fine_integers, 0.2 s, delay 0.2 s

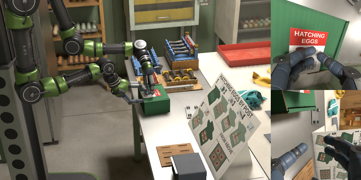R 510 -49 153, 86 15 -49, 49 9 87, 30, tips 0 -24 146, 12 23 146, -12 23 146. L 552 100 94, 14 -40 -91, 30 -86 42, 3, tips 0 11 146, 12 -9 146, -12 -10 146. Base. Camera 540 -1610 1051, -4 87 -48, 100 2 -4
50971,-4871,15291,14592,17347,10085,3049,0,-2448,14552,1151,2303,14642,-1152,2320,14634,55192,9956,9403,26727,4529,1023,303,0,1098,14551,1152,-872,14604,-1152,-958,14636,0,0,0

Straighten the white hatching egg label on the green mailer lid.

51071,-4851,15253,14587,17354,10068,3024,0,-2359,14468,1152,2254,14636,-1151,2331,14628,52166,10017,10009,26712,4650,1032,1215,0,1092,14513,1152,-1852,15000,-1152,-1588,14920,6,2,-2
